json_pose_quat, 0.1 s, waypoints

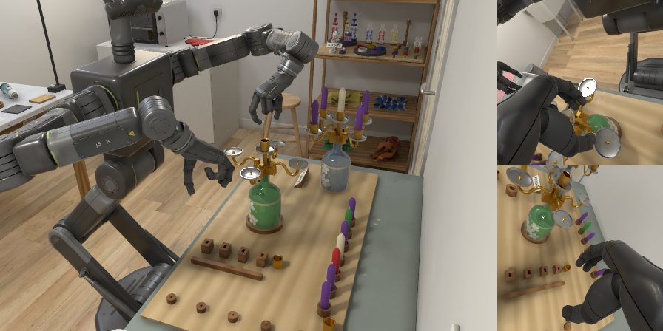R 401 -281 1054, 0 -1 -100, 64 77 0, 64, tips 15 7 125, 24 86 126, 6 86 126, -10 41 66, -21 39 60. L 428 74 1090, 1 1 -100, 68 74 1, 46, tips 15 -16 124, 23 -77 126, 7 -77 125, -10 -40 63, -22 -40 57. Base. Camera 805 -1046 1571, -32 82 -48, 93 36 -2
{"right": {"position": [0.401, -0.281, 1.054], "rotation": [0.000, 0.339, 0.941, -0.003], "gripper": 0.064, "thumb": [0.015, 0.007, 0.125], "index": [0.024, 0.086, 0.126], "middle": [0.006, 0.086, 0.126], "ring": [-0.010, 0.041, 0.066], "little": [-0.021, 0.039, 0.060]}, "left": {"position": [0.428, 0.074, 1.090], "rotation": [0.001, 0.363, 0.932, 0.005], "gripper": 0.046, "thumb": [0.015, -0.016, 0.124], "index": [0.023, -0.077, 0.126], "middle": [0.007, -0.077, 0.125], "ring": [-0.010, -0.040, 0.063], "little": [-0.022, -0.040, 0.057]}, "base": [0.000, 0.000, 0.000]}

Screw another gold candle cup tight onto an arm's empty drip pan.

{"right": {"position": [0.400, -0.281, 1.053], "rotation": [0.002, 0.343, 0.939, 0.001], "gripper": 0.065, "ring": [-0.010, 0.041, 0.065]}, "left": {"position": [0.404, 0.193, 1.070], "rotation": [-0.002, -0.079, 0.997, 0.001], "thumb": [0.015, -0.015, 0.124], "index": [0.023, -0.077, 0.125], "middle": [0.006, -0.078, 0.125], "ring": [-0.010, -0.040, 0.065], "little": [-0.022, -0.040, 0.058]}, "base": [0.000, 0.001, 0.000]}
